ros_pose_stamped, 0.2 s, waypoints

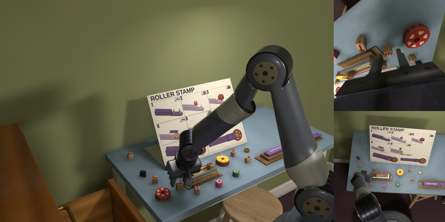R 501 28 32, 34 -20 -92, 48 87 -1, 39. Base. Camera -54 778 743, 57 -70 -42, -78 -63 0
pose: {position: {x: 0.5012, y: 0.0277, z: 0.0320}, orientation: {x: 0.245, y: 0.949, z: -0.054, w: 0.191}}
gripper: {position: 0.0389}
base: {forward: 0.0000, left: 0.0000, turn_left: 0.000}

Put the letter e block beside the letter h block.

pose: {position: {x: 0.5024, y: 0.0269, z: 0.0295}, orientation: {x: 0.244, y: 0.949, z: -0.054, w: 0.192}}
base: {forward: 0.0000, left: 0.0001, turn_left: 0.000}
